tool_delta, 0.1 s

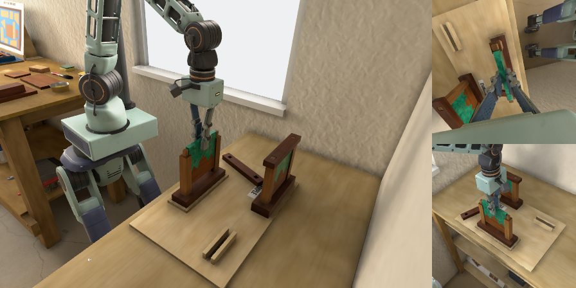R -22 384 665, 1 100 0, -82 0 58, 11. Camera 565, 3 51 86, 100 -5 0

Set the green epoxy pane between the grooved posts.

R500500516500500500489
